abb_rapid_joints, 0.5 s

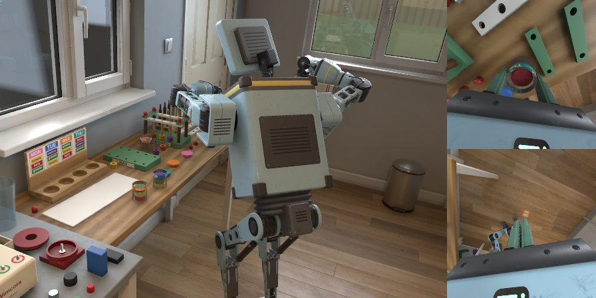R joints 156 71 -104 110 -73 104 -130, 439 -390 255, 0 0 -100, -17 -99 0, 3. L joints 122 11 -98 68 -87 83 -121, 600 46 60, 0 0 -100, 3 -100 0, 56. Torso joints 338. Base. Camera -1345 825 832, 84 -38 -39, -37 -92 9
T_ROB_R: MoveAbsJ [156.5,71.0,-104.2,110.0,-73.0,103.6,-130.4], vmax, fine, tool0;
T_ROB_R: g_MoveTo 2.9;
T_ROB_L: MoveAbsJ [121.8,10.8,-98.0,68.0,-87.0,82.6,-121.3], vmax, fine, tool0;
T_ROB_L: g_MoveTo 56.0;
Set_torso [338.4];
Set_base [0.0,0.0,0.0];

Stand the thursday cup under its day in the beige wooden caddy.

T_ROB_R: g_MoveTo 6.5;
T_ROB_L: MoveAbsJ [127.0,11.1,-94.9,68.3,-83.9,88.2,-121.4], vmax, fine, tool0;
T_ROB_L: g_MoveTo 52.6;
Set_base [-0.1,0.2,0.0];
